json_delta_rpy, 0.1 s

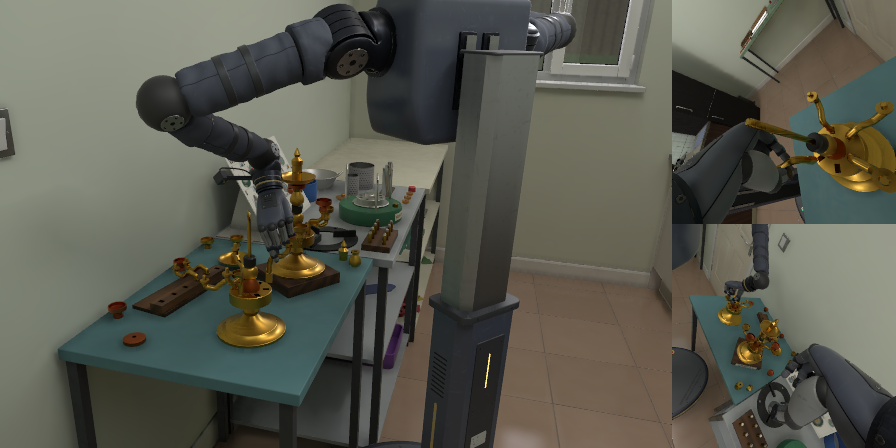R 373 -177 489, 0 0 -100, 28 96 0, 25, tips 15 19 124, 15 74 125, 6 44 74, -10 40 66, -21 40 59. L 191 298 188, -5 -22 -97, 88 -48 6, 0, tips 15 -37 124, 16 -59 125, 6 -45 63, -10 -43 56, -22 -41 51. Base. Camera -824 814 656, 79 -52 -33, -54 -84 3

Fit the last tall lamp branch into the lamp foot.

{"right": {"grip": 0.25}, "left": {"position": {"x": 2.2, "y": 2.5, "z": -3.2}, "rotation": {"roll": 0.0, "pitch": -0.1, "yaw": -0.3}}}
